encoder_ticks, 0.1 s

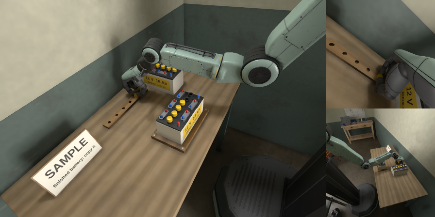R joints -11 21 79 -7 -63 12, 717 119 17, 0 0 -100, 100 1 0, 5, tips 22 37 128, 24 69 131, 8 53 88, -13 48 78. Torso joints 678. Base. Camera 239 571 539, 42 -58 -70, -85 -52 -9
1924,2287,2943,1967,1327,2180,5,22,37,128,24,69,131,8,53,88,-13,48,78,678,0,0,2048

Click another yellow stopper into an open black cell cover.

1924,2287,2943,1967,1327,2180,0,22,41,127,25,64,129,8,52,84,-13,48,75,678,0,0,2048
